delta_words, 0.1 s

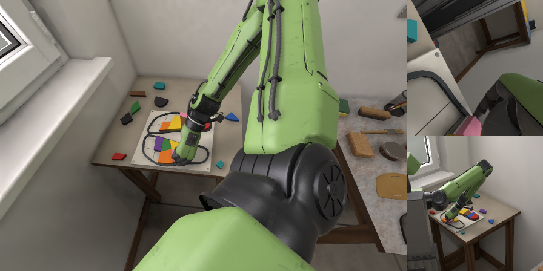R -89 524 272, -54 83 13, -5 12 -99, 22, tips 15 21 125, 15 73 126, 7 44 70, -10 40 63. Base. Head -49 56. Camera 563, 0 82 57, 100 0 0

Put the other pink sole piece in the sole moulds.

R down 3 close 15t500503500i500497500m500500500r500500500 B500500500
